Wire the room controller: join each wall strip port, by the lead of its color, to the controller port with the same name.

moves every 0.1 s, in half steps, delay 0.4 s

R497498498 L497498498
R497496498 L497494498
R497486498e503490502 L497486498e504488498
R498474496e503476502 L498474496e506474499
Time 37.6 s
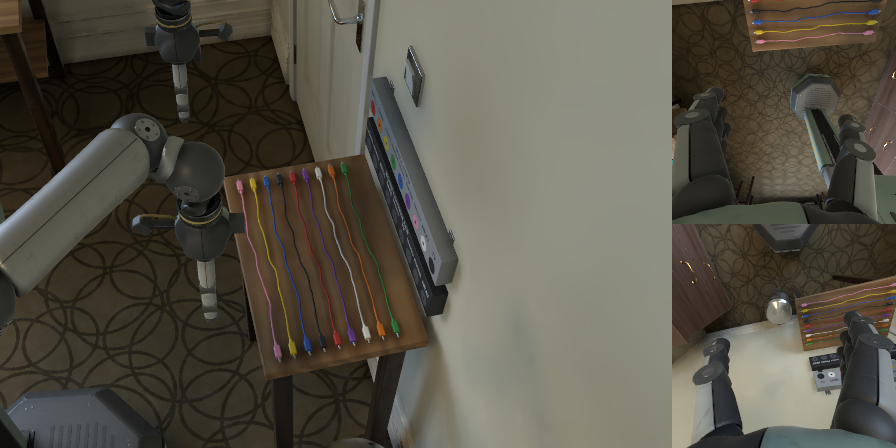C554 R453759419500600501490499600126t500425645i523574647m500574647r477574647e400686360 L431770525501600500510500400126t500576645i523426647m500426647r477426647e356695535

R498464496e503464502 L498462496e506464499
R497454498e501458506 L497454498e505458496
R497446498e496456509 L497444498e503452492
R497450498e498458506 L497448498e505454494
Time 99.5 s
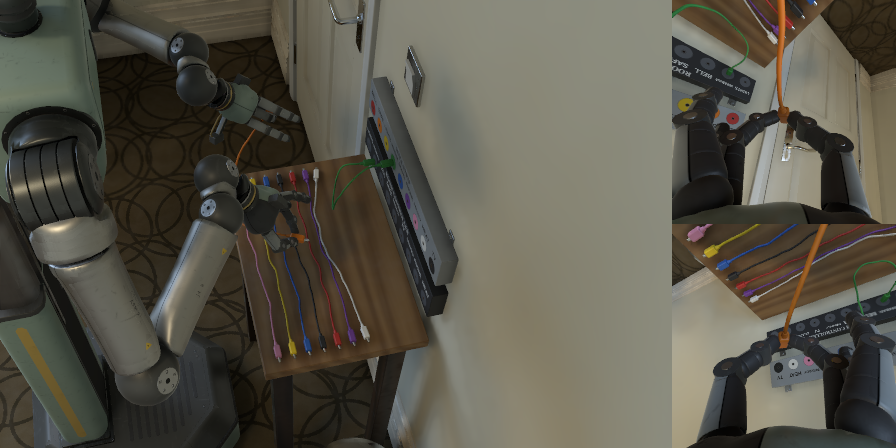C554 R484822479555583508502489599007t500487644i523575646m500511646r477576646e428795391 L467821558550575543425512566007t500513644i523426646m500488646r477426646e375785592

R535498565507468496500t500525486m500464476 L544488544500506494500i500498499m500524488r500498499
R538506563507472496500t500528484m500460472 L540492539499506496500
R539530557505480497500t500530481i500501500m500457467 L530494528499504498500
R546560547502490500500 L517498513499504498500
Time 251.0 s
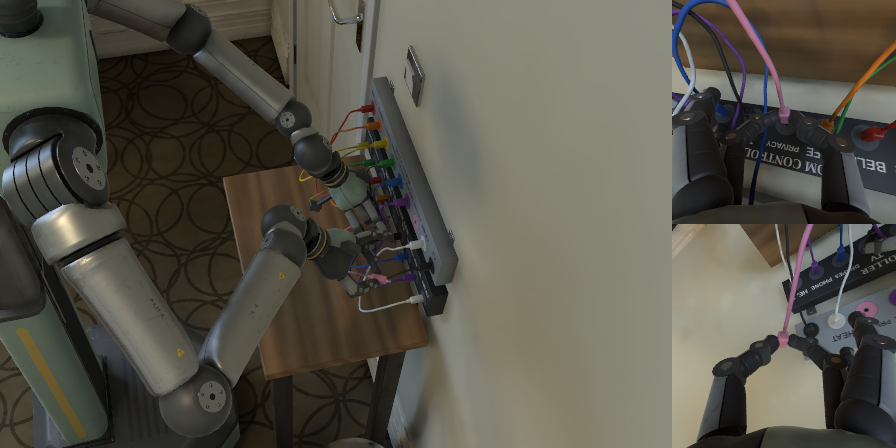C554 R521820453571571504514481597007t500486644i523577645m500511646r477577646e451767369 L528858516561579491492517598007t500514644i523423645m500489646r477423645e425780573

L523496508t500479490m500531482
L527498509t500476487m500535478
L529498509t500474485m500539474
L525498508t500471483m500542469
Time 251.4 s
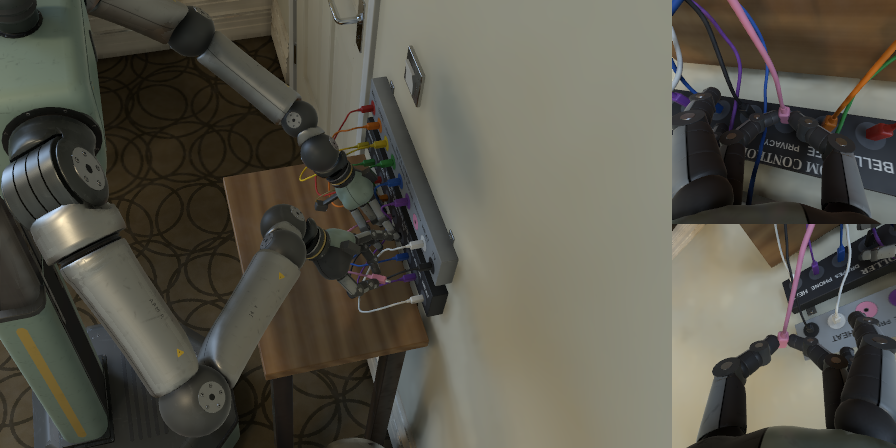C554 R521820453571571504514481597007t500486644i523577645m500511646r477577646e451767369 L531858516561579492492517598007t500514644i523423645m500489645r477423645e427779571

Lt500470482m500544467
Lt500471482
hold
hold
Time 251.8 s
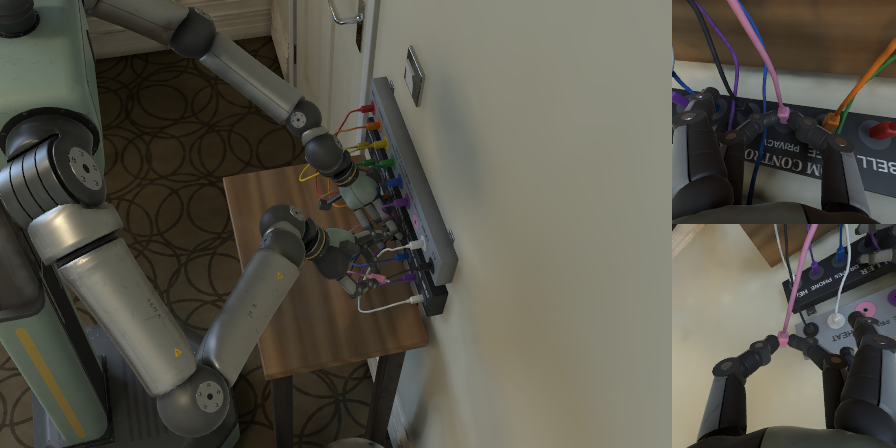C554 R521820453571571504514481597007t500486644i523577645m500511646r477577646e451767369 L533858517560579492492516598006t500512643i523422645m500489645r477422645e429779569

L521494505
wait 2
L516494504
L512494503
L506494501
L502494500
L498496500e503496503
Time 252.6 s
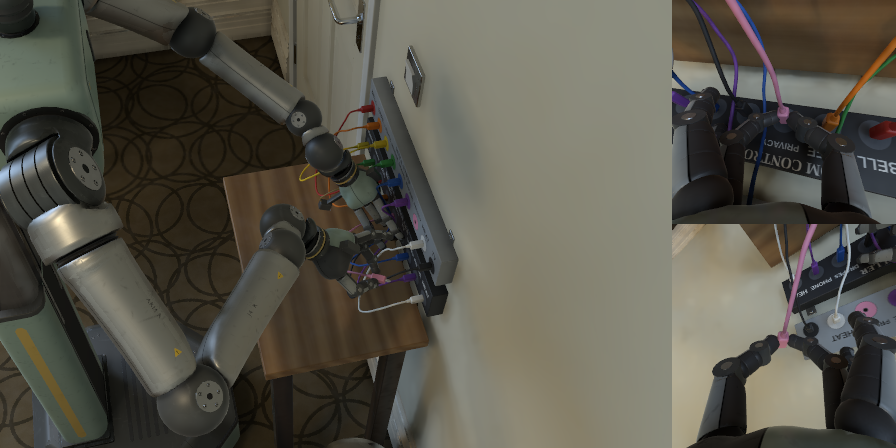C554 R521820453571571504514481597007t500486644i523577645m500511646r477577646e451767369 L533858517560579492492516598005t500512643i523422645m500488645r477422645e429779569

L494496499t500472483m500543468
L494496499t500479489i500494497m500534479r500494497
Lt500495498i500486492m500512494r500484491
Lt500507502i500481489m500494501r500482489
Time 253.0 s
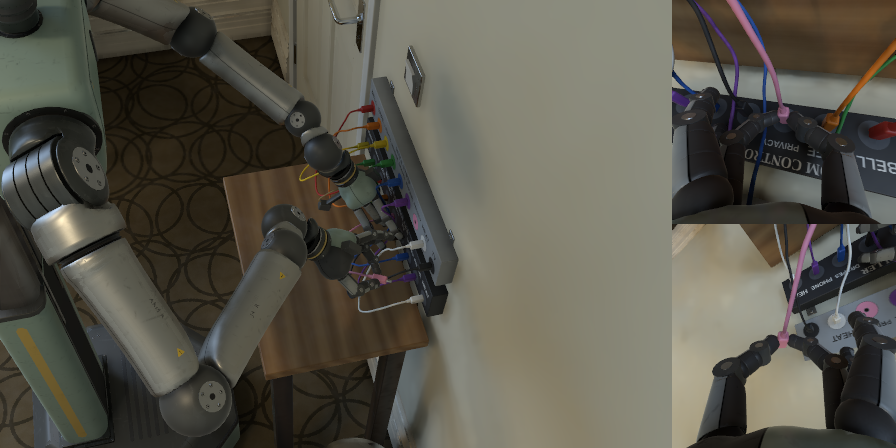C554 R521820453571571504514481597007t500486644i523577645m500511646r477577646e451767369 L532858517561579492491516598006t500512643i523422645m500489645r477422645e428779570

Lt500508501i500483489m500492501r500483489
Lt500508501i500488491m500491501r500489492
Lm500494501r500492493
Lt500502500i500496496m500498500r500497497
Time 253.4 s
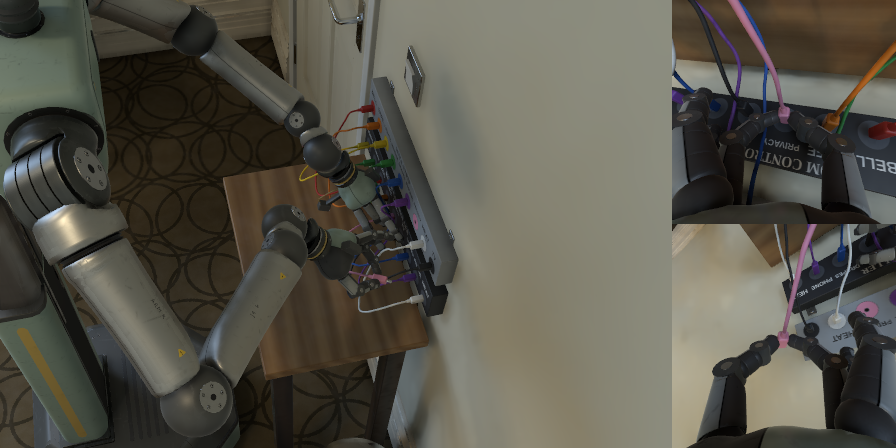C554 R521820453571571504514481597007t500486644i523577645m500511646r477577646e451767369 L532858517561579492491517598008t500514644i523413640m500488646r477412640e428779570

L496496501
L487484503t500499500m500501500
L476470504i500497498r500497498
L466458504
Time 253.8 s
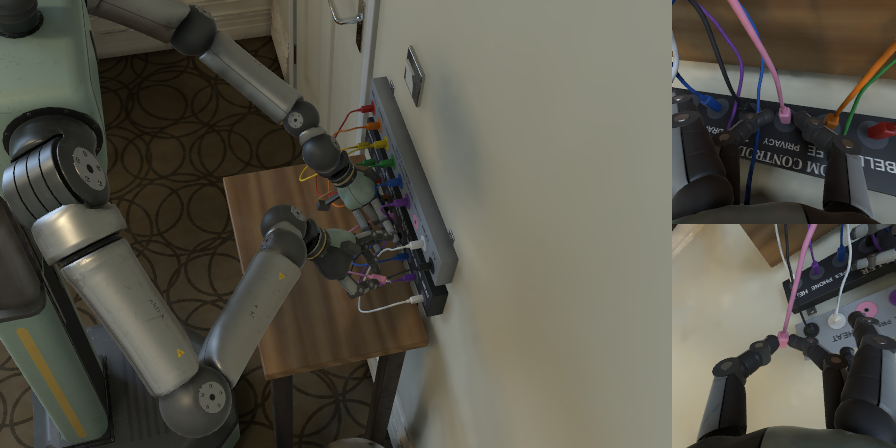C554 R521820453571571504514481597007t500486644i523577645m500511646r477577646e451767369 L532858517561579492491517598024t500521645i523400632m500480647r477398630e428779570

L459448506i500497497r500495495
L449436508r500497497
R498498501 L440426508i500499499r500499499
R498498508498496500500 L436420508498500500500
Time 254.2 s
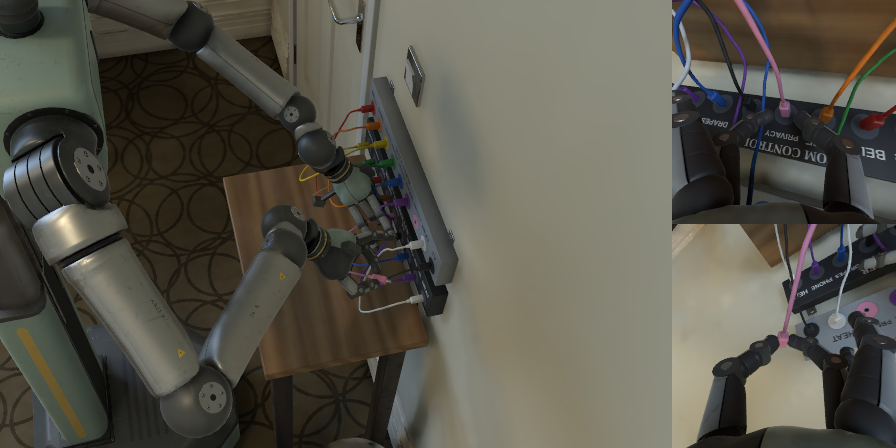C554 R521820453571571504514481597007t500486644i523577645m500511646r477577646e451767369 L529854517561579492491516598022t500521645i523399631m500481647r477400631e426779573

R500496515498490501500 L436418508499500498500e467490541
R502496523499484504500 L435418510499500496500
R504496532499480504500 L436422515499500496500
R504494540499474504500 L444436527501494494500
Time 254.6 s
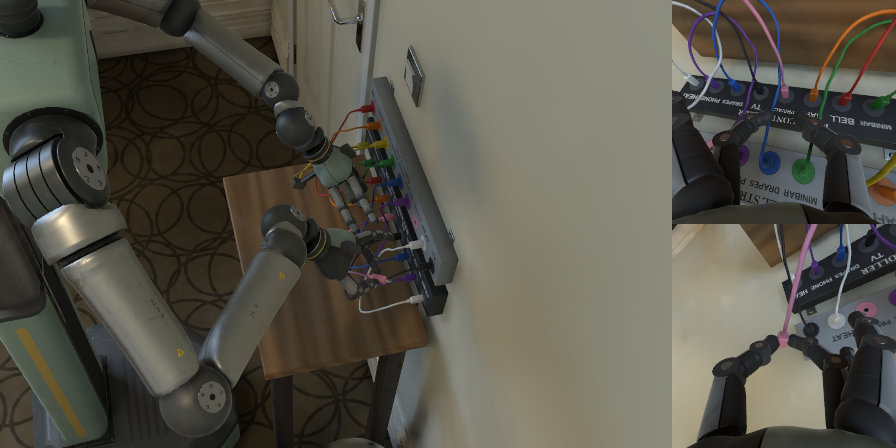C554 R521820454571571504514481597007t500486644i523577645m500511646r477577646e451767369 L517839518562578492492517598022t500521645i523397629m500481647r477397628e419778583

R506492543499470506500 L457454539503486495500
R508492543499470506500 L470474544503478495500
R509494546499470506500t500517492m500476488r500501499 L479488548506470493500
R507494545499470506500t500515493m500479489 L484498554505468495500
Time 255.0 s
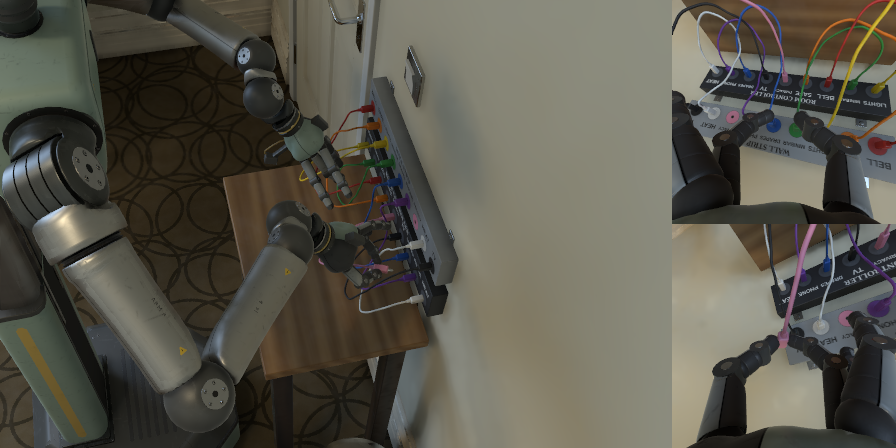C554 R522819460568572512501482598007t500486644i523577645m500511646r477577646e452769371 L504822522565576492492518598022t500521645i523397629m500481647r477397629e411776592

R508494543499470506500 L488500555505470495500
R508498541499470506500 L490502549505474497500
R509504537499474506500 L490500539505480497500
R513514536499482506500 L494500525504486499500
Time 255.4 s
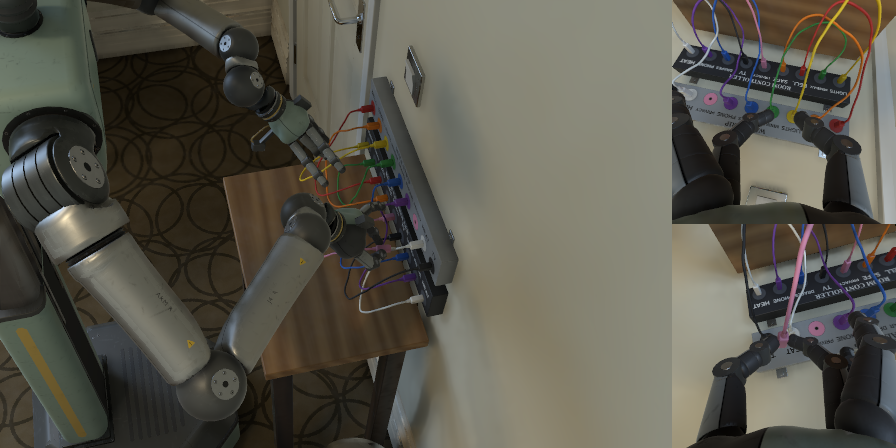C554 R524818470560576526480483596007t500486644i523577645m500511646r477577645e456769375 L498817532568573506475515596022t500521645i523397629m500481647r477397629e405775596

R517522539499492504500 L497498514502492499500
R520530536
R519534530500500500500 L498498501
R513528522
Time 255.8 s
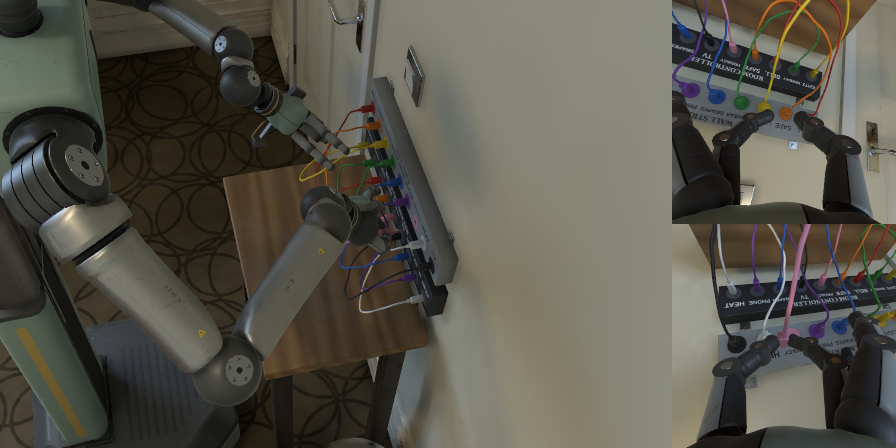C554 R527819479550578536461483591007t500486644i523577645m500511646r477578645e461768381 L496817543567571521459513590022t500521645i523397629m500481647r477397629e402775598

R507516514
R503506505500500500500
hold
hold
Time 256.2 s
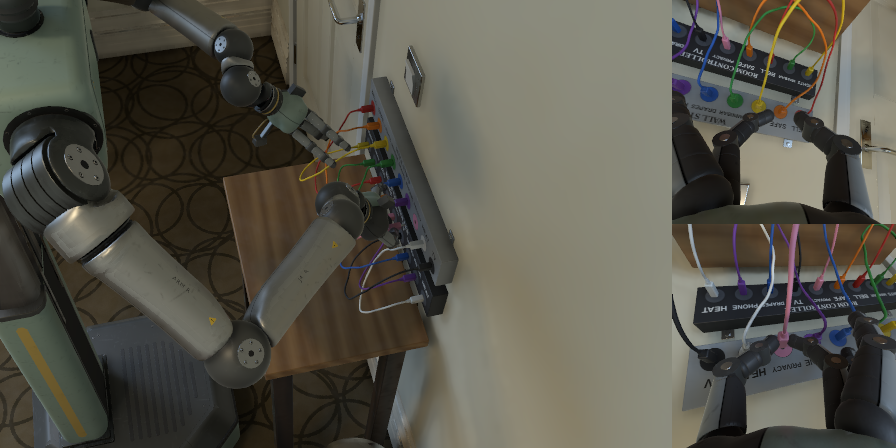C554 R531826486548579537459483590007t500486644i523577645m500511646r477578645e464771389 L496817544567571523457513589022t500521645i523397629m500481647r477397629e402775598

hold
R508496502
R517494506500502498500
R519494507
R517498504
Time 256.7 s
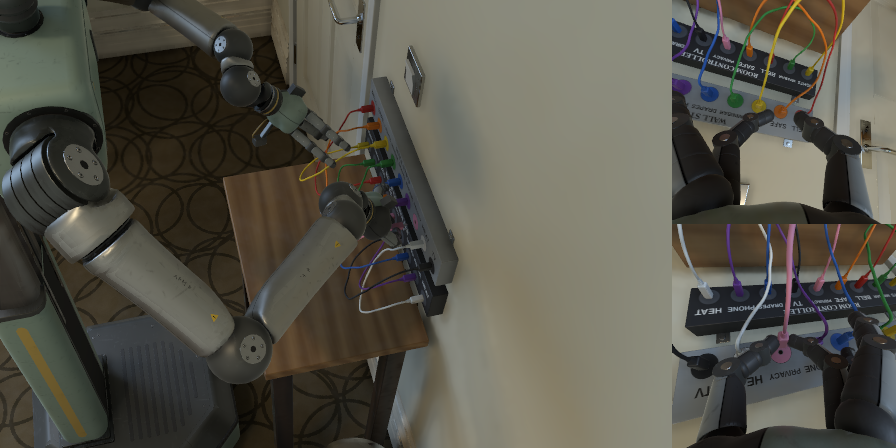C554 R532828488548580537459483590007t500486644i523577645m500511646r477578645e464772391 L496817543567571522457513589022t500521645i523397629m500481647r477397629e402775598

R516498502
R516498502
R517496504t500519491m500474486
R519496505t500522489m500470482
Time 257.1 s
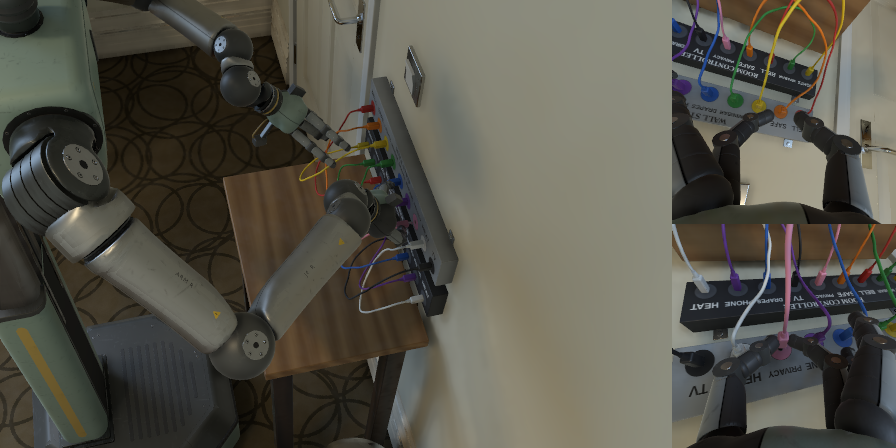C554 R535827489549579537460483590007t500486644i523577645m500511646r477578645e465772393 L496817544567571522457513589022t500521645i523397629m500481647r477397629e402775598

R519498505t500524487m500465479
R524498504t500527485m500461474
Rt500529483m500458469
Rt500530482m500456467
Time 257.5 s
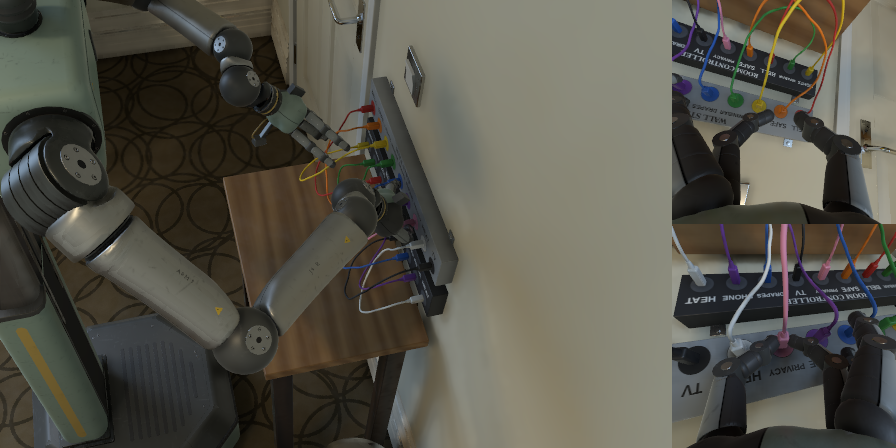C554 R539827489549579537460483590007t500486644i523577645m500511645r477578645e467771395 L496817543567571522457513589022t500521645i523397629m500481647r477397629e402775598

hold
hold
hold
R516496504 L494500517500496500500t500502500m500498500
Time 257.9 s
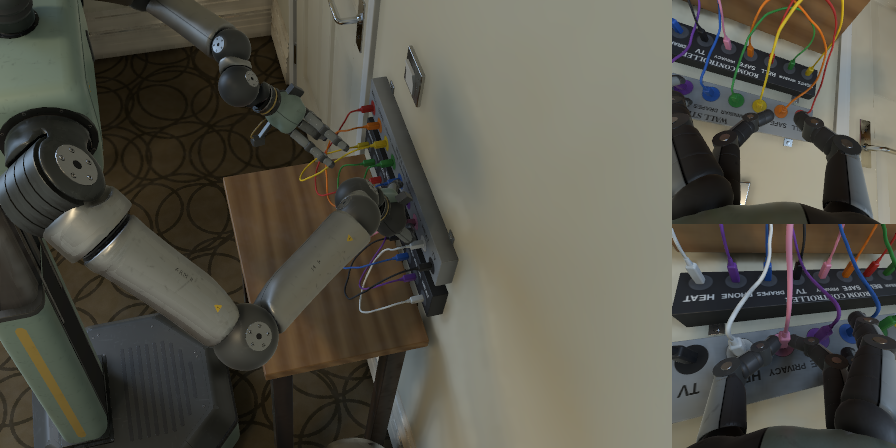C554 R539827489548580537459483590006t500488643i523577645m500511645r477578645e467771396 L495817543567571522457513589022t500521645i523397629m500481647r477397629e402775598

R510496502 L483498535502490500500t500506500m500494500
R506496501 L474498555502486499500t500509500m500492500
R502498500 L463496571502482499500t500507500
R496498499 L456494586504478499500m500496500
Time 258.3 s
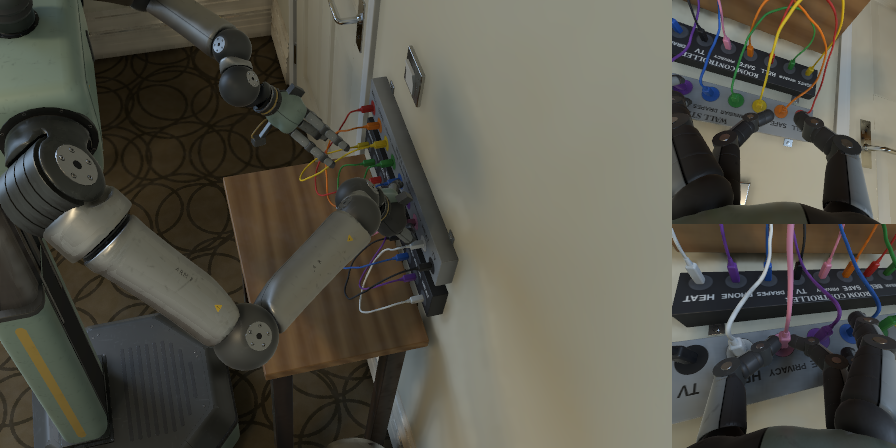C554 R539827489548580537459483590006t500488643i523577645m500511645r477578645e468771396 L496817543567571522457513589022t500521645i523397629m500481647r477397629e402775598

R492498498t500523488m500464478 L453494589504476499500
Rt500508497m500486495 L452492591505476497500
R492496498500500500500t500500499m500499500 L453494589505476497500
R485486492m500500499 L458494576505478497500
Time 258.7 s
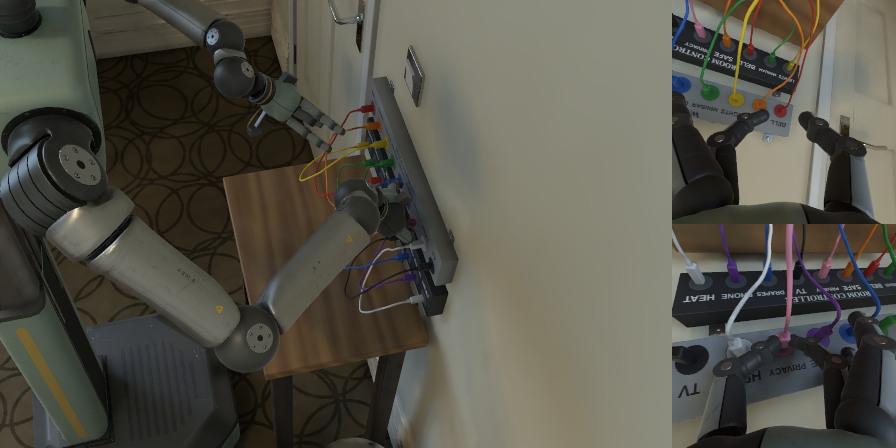C554 R539827489548579537460483590006t500488643i523577645m500511645r477578645e467771395 L491816555565570530448512584036t500528645i523397629m500474647r477397629e394773602

R479472486t500500499m500500499 L466494561503482497500
R472458479500500498500m500500499 L475494543502488499500
R470452472501500496500t500496501i500508496m500505501r500508496 L484498523502494500500
R465452458501504496500t500491502i500516491m500509501r500516491 L494498509
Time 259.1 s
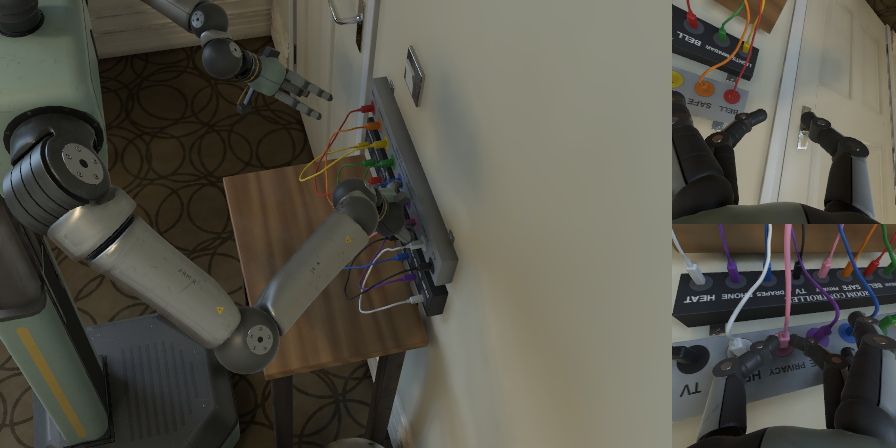C554 R539827489549579537460483590008t500486644i523577645m500512646r477578645e467771394 L481816575559568543434510574039t500529645i523397629m500472647r477397629e382767609

R465458444501512496500t500487502m500512501
R468476432500522494500t500487501i500516490m500511500r500512492
R474492423498528491500i500511492m500508500r500509493
R477502420500530494500i500508494r500507495
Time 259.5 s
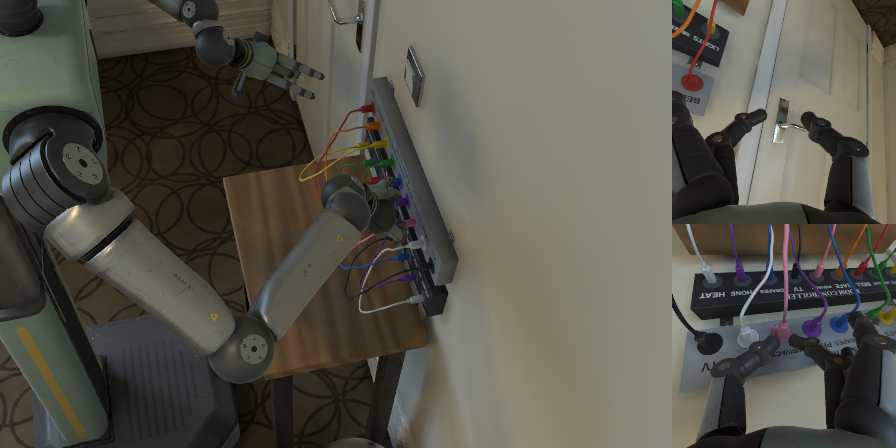C554 R533819485550578537460483590010t500486643i523579644m500513646r477579644e465770389 L475815586556567550427510568039t500529645i523397629m500472647r477397629e376762612

R477502420500532494500r500505496
R478500418498532493500i500504496r500504497e472484456
R477502420498532493500i500502498
R477502420498532493500
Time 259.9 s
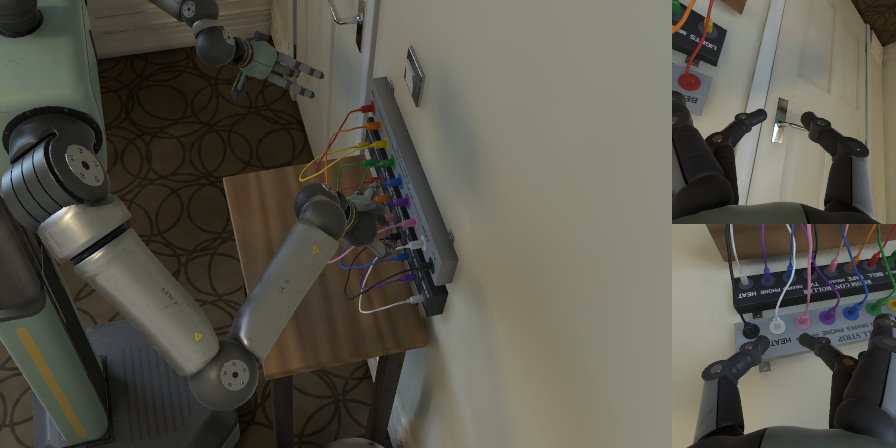C554 R527814471559576529473485595035t500473645i523599632m500526646r477596634e459768377 L475815586555566550427510568039t500529645i523397629m500472647r477397629e375762612

R477502420498532493500i500503497
R477502420498532493500
R478502424500530494500
R482500433499526496500
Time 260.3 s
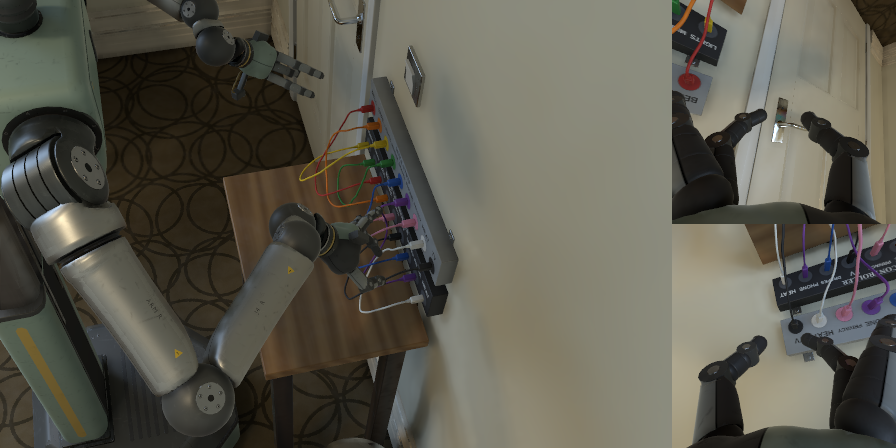C554 R522814453567573513496486599039t500471645i523601631m500528646r477602630e452765367 L475815586555566550427510568039t500529645i523397629m500472647r477397629e375763612

R485502447499520496500
R488502464499514496500
R493500478499508498500
R496500491498504500500
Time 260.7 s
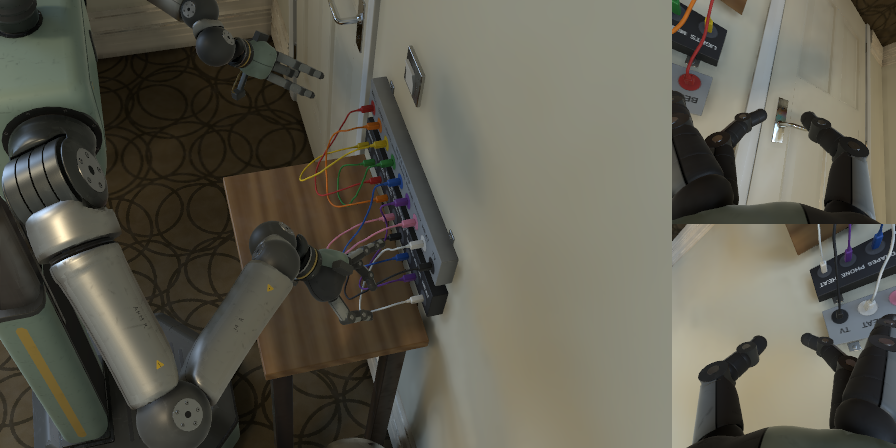C554 R517814435572569496518487597039t500471645i523600631m500528646r477602629e445760359 L475815586555566550427510568039t500529645i523397629m500472647r477397629e375763612

hold
hold
hold
hold
